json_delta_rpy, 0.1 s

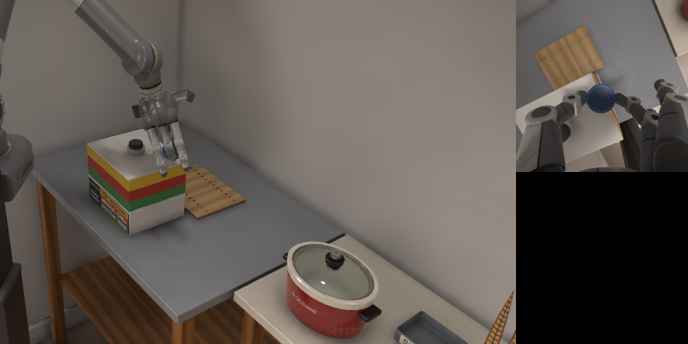R 265 -437 257, 12 -27 -96, -97 -22 -6, 45, tips 0 -37 175, 30 97 176, 0 31 178, -30 95 175. Base. Camera -1216 -614 1085, 86 -4 -51, 1 -99 10

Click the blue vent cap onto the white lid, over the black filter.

{"arm": {"position": {"x": 9.4, "y": 14.9, "z": 4.2}, "rotation": {"roll": -0.4, "pitch": -0.2, "yaw": 0.4}, "grip": 0.20}}
